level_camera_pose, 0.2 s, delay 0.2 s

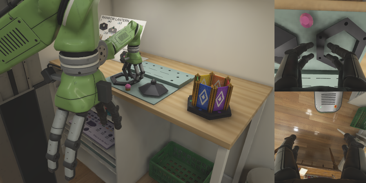R -89 276 319, 0 100 0, 45 0 89, 126, tips 18 -74 147, 18 74 147, -18 74 147, -18 -74 147. L -17 467 1045, 0 100 0, -75 0 66, 35, tips 18 26 146, 18 -26 146, -18 -26 147, -18 26 146. Base. Camera 501, 0 46 89, 100 -1 0
R478569330500600500545500589126t500500500i500500500m500500500r500500500 L496617511500600500425500566035t500500500i500500500m500500500r500500500 B500500500

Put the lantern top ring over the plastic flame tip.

L496620511500600500425500566021t500494500i500507500m500507500r500494500
